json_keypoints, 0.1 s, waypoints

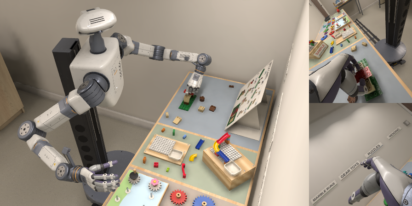R 253 -555 328, 93 35 9, 30 -87 39, 96, tips 15 -12 123, 21 106 124, 4 106 125, -13 107 122, -28 104 102. L 486 264 74, -18 12 -98, 30 95 6, 18, tips 17 -23 107, 18 -69 107, 6 -44 66, -10 -41 59, -22 -41 54. Base. Camera 529 -1186 1206, -14 75 -64, 99 15 -4
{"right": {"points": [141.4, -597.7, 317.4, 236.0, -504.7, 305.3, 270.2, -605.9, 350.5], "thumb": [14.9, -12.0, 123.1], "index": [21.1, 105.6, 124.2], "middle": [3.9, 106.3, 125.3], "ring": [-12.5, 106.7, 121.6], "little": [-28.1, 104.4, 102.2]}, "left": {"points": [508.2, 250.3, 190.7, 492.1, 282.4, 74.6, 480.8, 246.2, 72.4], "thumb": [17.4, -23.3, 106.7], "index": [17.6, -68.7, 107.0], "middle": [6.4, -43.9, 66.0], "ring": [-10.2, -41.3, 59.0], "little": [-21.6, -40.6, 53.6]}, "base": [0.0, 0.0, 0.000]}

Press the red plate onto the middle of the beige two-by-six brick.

{"right": {"points": [141.6, -597.7, 317.3, 236.2, -504.6, 305.1, 270.5, -605.8, 350.3]}, "left": {"points": [508.9, 250.3, 194.4, 491.8, 279.3, 78.2, 482.4, 249.4, 76.3], "thumb": [17.4, -28.0, 105.9], "index": [17.6, -65.2, 107.6], "middle": [6.4, -43.1, 74.6], "ring": [-10.4, -40.4, 66.0], "little": [-20.7, -39.5, 59.2]}, "base": [-0.1, 0.2, 0.001]}
